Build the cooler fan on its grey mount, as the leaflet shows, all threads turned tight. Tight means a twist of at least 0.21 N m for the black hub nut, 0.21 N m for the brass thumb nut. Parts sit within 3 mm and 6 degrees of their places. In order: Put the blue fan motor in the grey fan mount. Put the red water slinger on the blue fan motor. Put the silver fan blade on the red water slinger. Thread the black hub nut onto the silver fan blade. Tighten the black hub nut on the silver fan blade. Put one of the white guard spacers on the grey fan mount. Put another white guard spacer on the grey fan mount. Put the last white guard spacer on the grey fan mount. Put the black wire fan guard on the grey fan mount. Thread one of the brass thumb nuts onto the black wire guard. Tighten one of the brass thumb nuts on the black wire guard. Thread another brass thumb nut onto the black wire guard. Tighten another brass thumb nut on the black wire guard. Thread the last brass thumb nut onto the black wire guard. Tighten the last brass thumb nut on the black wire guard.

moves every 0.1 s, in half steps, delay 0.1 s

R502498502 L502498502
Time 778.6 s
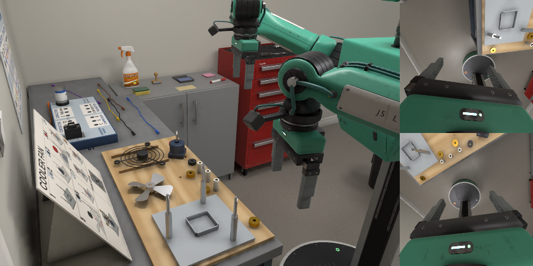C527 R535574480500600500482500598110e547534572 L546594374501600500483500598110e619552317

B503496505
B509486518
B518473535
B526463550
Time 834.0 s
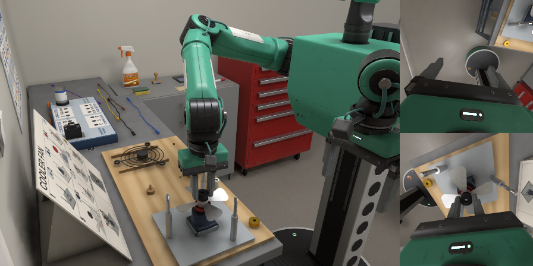C527 R506625407500600500406500467038e503541497 L573592368501600500455500589110e658557335

hold
R501498503500482500500
R501498503500440500500
R501498503498404499500
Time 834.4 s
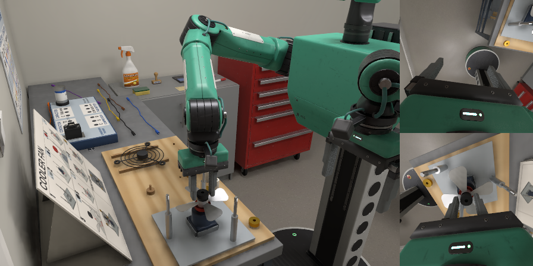C527 R506625407500600500413500450037e503542497 L573592368501600500455500589110e658557335

R500498504498390499500
R500498504500388500500
R501498503500388500500
R502498501500386500500
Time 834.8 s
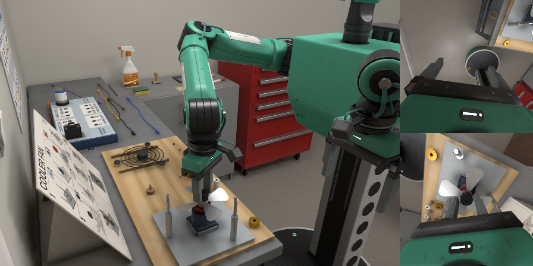C527 R506625407501600500477500403037e500547498 L573592368501600500455500589110e658557335

R498498504499386502500
R501498503497386501500
R501500503498388499500
R501498503500388500500
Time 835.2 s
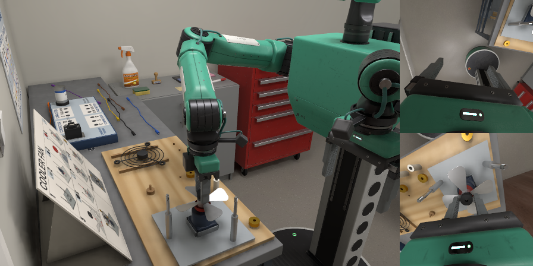C527 R506625407500600500547499412037e499552499 L573592368501600500455500589110e658557335

R501498503500388500500
R500498504500386500500e499512497
R500498504498386499500
R501498503498386499500
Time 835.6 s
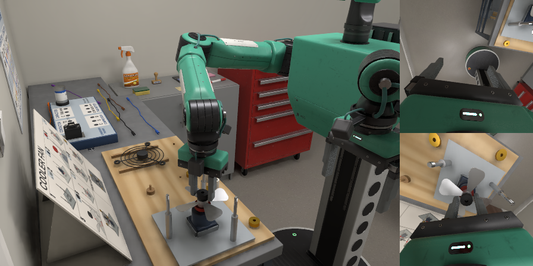C527 R506625407501600500599499485037e498554500 L573592368501600500455500589110e658557335

R501498503498388499500
R501498503500388500500
R501498503499388502500
R501498503500386500500
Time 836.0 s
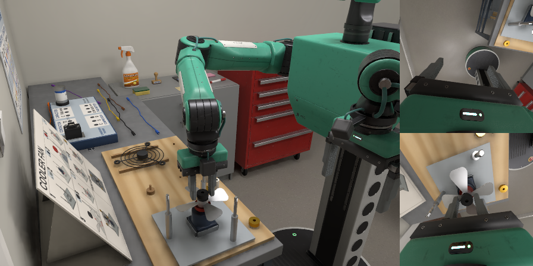C527 R506625407501600500585499553037e498557500 L573592368501600500455500589110e658557335

R500498504500388500500
R501498503498386499500
R501498503498388499500
R501498503500388500500
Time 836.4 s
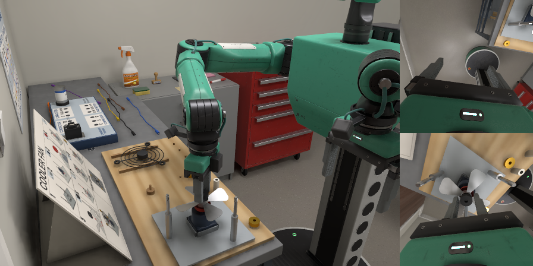C527 R506625407501600500518500598037e497560501 L573592368501600500455500589110e658557335

R501498503500388500500e502504494
R501500503500388500500
R501498503500388500500
R503500503500386500500
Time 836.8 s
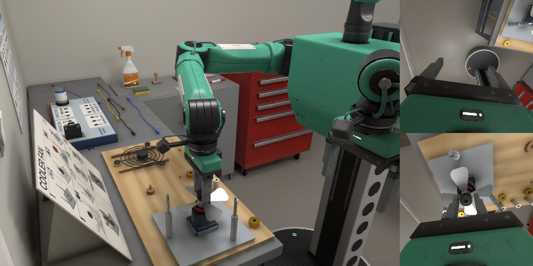C527 R506625407501600500432500573037e497561500 L573592368501600500455500589110e658557335

R501498503498388499500
R501498503498406499500
R501498503499446502500
R501498503
